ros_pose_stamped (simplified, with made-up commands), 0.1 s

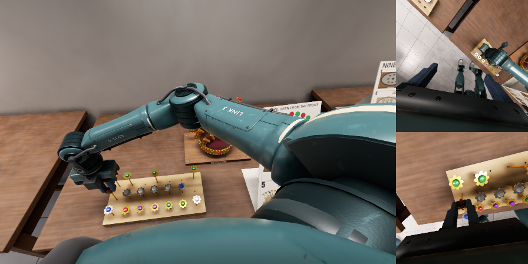R 473 48 113, -1 2 -100, -48 -88 -1, 21. L 449 201 485, 0 0 -100, 0 -100 0, 110. Base. Head -36 46. Camera 94 -47 638, 57 -41 -72, -58 -81 0
right_pose: {position: {x: 0.4732, y: 0.0477, z: 0.1134}, orientation: {x: -0.969, y: 0.247, z: 0.009, w: 0.006}}
right_gripper: {position: 0.0206}
left_pose: {position: {x: 0.4493, y: 0.2012, z: 0.4845}, orientation: {x: 1.000, y: 0.000, z: 0.001, w: 0.000}}
left_gripper: {position: 0.1100}
base: {forward: 0.0000, left: 0.0000, turn_left: 0.000}
head: {pan: -0.623, tilt: 0.798}

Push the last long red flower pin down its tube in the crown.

right_pose: {position: {x: 0.4732, y: 0.0477, z: 0.1114}, orientation: {x: -0.969, y: 0.248, z: 0.009, w: 0.006}}
right_gripper: {position: 0.0000}
left_pose: {position: {x: 0.4497, y: 0.2012, z: 0.4844}, orientation: {x: 1.000, y: 0.000, z: 0.001, w: 0.000}}
head: {pan: -0.620, tilt: 0.796}
